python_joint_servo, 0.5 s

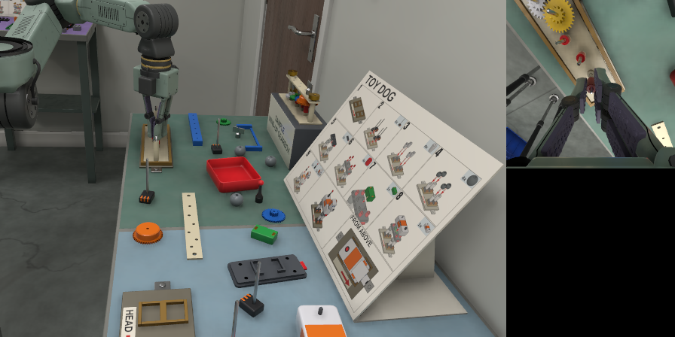R joints -74 108 68 135 62 92 -110, 527 5 67, 0 0 -100, 71 -70 0, 9. Torso joints 543. Base. Camera 276 -950 497, 42 78 -46, 90 -43 10
arm.servo_j([-1.296, 1.877, 1.183, 2.365, 1.080, 1.610, -1.927])
arm.gripper.move(0.009)
torso.move(0.543)
base.move(0.000, 0.000, 0.000)

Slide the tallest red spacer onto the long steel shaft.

arm.servo_j([-1.296, 1.859, 1.238, 2.394, 1.133, 1.575, -1.936])
arm.gripper.move(0.000)
